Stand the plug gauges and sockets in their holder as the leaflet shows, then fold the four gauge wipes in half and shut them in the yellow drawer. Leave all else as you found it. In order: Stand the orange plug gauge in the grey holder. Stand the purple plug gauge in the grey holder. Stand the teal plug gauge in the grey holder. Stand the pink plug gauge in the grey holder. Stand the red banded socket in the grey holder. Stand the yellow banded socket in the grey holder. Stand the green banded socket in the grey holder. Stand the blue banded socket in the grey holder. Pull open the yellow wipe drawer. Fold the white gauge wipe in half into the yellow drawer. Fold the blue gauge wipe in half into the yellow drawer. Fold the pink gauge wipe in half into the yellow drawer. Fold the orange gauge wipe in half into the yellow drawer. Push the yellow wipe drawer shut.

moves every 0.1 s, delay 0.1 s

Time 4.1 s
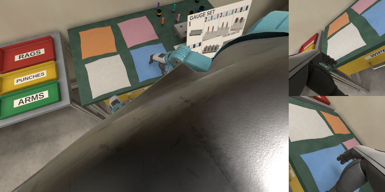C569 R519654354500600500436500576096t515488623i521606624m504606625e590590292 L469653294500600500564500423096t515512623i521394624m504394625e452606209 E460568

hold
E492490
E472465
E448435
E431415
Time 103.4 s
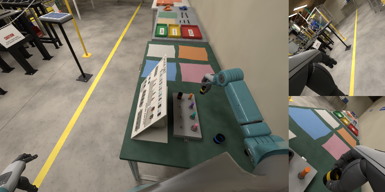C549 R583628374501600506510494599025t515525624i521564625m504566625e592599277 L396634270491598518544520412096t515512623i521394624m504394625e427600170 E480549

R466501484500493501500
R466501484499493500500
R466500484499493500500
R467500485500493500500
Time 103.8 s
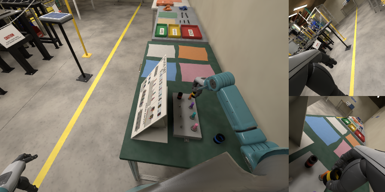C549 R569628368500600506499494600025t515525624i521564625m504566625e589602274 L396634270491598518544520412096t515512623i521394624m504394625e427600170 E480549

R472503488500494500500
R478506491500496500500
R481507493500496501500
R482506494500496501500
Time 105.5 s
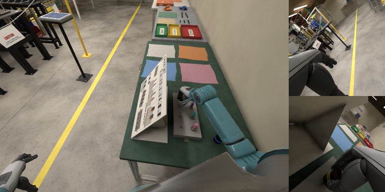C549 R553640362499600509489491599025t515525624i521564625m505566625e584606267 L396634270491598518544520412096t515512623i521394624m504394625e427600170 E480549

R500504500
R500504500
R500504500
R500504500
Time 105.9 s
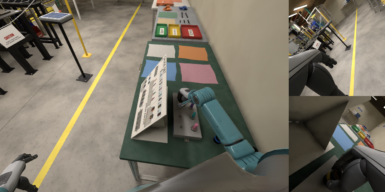C549 R553642362500600509489491599025t515525624i521564625m505566625e584607267 L396634270491598518544520412096t515512623i521394624m504394625e427600170 E480549

R500503500
hold
hold
hold
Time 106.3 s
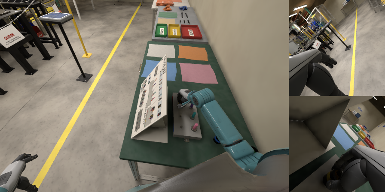C549 R553643362500600509489491599025t515525624i521564625m505566625e584607267 L396634270491598518544520412096t515512623i521394624m504394625e427600170 E480549

R500501500
R500503500
R500505500
R500505500
hold
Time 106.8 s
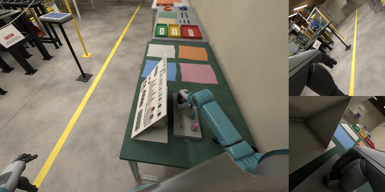C549 R553645362499600509489491599025t515525624i521564625m505566625e583607267 L396634270491598518544520412096t515512623i521394624m504394625e427600170 E480549

hold
R500501500t502511498i500493499m500496499
R500499500t501504499i500498499m500499499
Rt500499500i500501500m500501500
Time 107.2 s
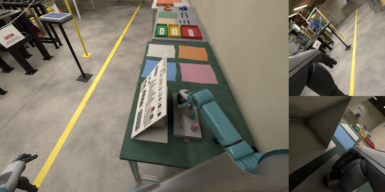C549 R553645362500600509489491599026t515525624i522565626m504566626e583607267 L396634270491598518544520412096t515512623i521394624m504394625e427600170 E480549

Rt500499500m500501500
Rt500498500i500502500m500502500
R500499500t500498500i500502500m500502500
R500495500t500495500i500507500m500506500
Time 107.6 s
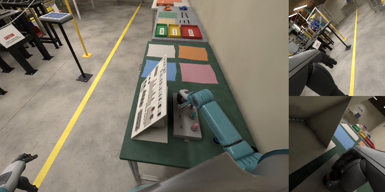C549 R553645362500600509489491599030t515523624i522567626m504568626e583607267 L396634270491598518544520412096t515512623i521394624m504394625e427600170 E480549

R500490500t500492500i500510500m500509500
R500485500t500494500
R500482500t500497500
R500481500
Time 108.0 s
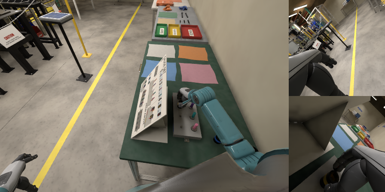C549 R553639362499600509489491599046t515516625i522577626m504577626e584606268 L396634270491598518544520412096t515512623i521394624m504394625e427600170 E480549

R500481500
R500488500
hold
hold
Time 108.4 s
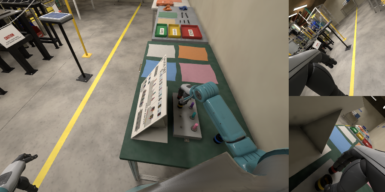C549 R553634362499600509489491599046t515516625i522577626m504577626e585606269 L396634270491598518544520412096t515512623i521394624m504394625e427600170 E480549

R513496488499503500500t500499500i499502500m500502500
R526492475498507500500t500495500i499505500m500505500
R532490468498509501500i500505500
R531491468498508501500t500499500i500501500m500501500
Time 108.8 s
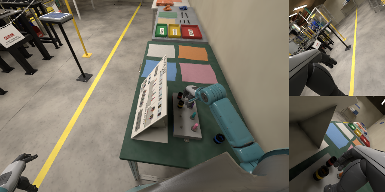C549 R562631354499600507497493600054t515512625i521581626m504581626e590605261 L396634270491598518544520412096t515512623i521394624m504394625e427600170 E480549

R531496470498508500500t500498500i500502500m500502500
R531501472499508499500
R531504472500508500500
R530504472500507500500
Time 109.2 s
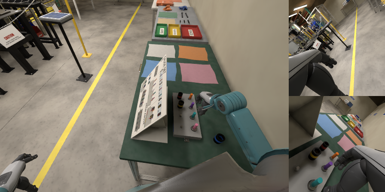C549 R575631341500600507508494599057t515511625i521583626m504583626e594603247 L396634270491598518544520412096t515512623i521394624m504394625e427600170 E480549

R530504472499507500500
R531504472499508499500
R531504472500508500500
R531503472500508500500
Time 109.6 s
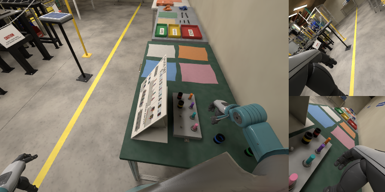C549 R588632330500600506519494598057t515511625i521583626m504583626e596600232 L396634270491598518544520412096t515512623i521394624m504394625e427600170 E480549

R531503472500508499500
R530504472500507499500
R531504473500507500500
R531504473500508500500
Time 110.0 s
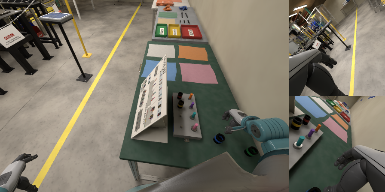C549 R601634318501600506530494595057t515511625i521583626m504583626e595594219 L396634270491598518544520412096t515512623i521394624m504394625e427600170 E480549

R531504472499508500500
R531504472499507500500
R532507473500507500500
R534511473500508500500
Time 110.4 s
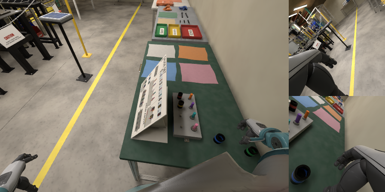C549 R614636307502600506540494592057t515511625i521583626m504583626e593589210 L396634270491598518544520412096t515512623i521394624m504394625e427600170 E480549

R536512473500508499500
R534511475500507499500
R521507484
R508503494
